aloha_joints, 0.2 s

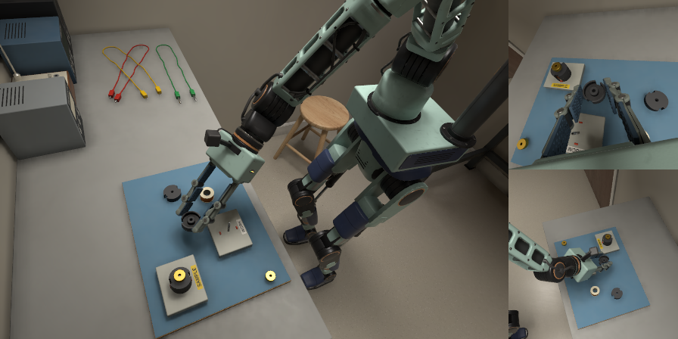R joints -35 39 -27 119 -46 -32 -138, 612 187 93, 63 35 -70, 49 -87 1, 41. Torso joints 403. Camera 642 518 645, -26 -59 -76, -96 27 12
[-0.616, 0.679, -0.471, 2.084, -0.803, -0.557, -2.404, 0.30, 0.403]

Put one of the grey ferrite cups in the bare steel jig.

[-0.610, 0.614, -0.474, 2.188, -0.895, -0.642, -2.470, 0.24, 0.403]
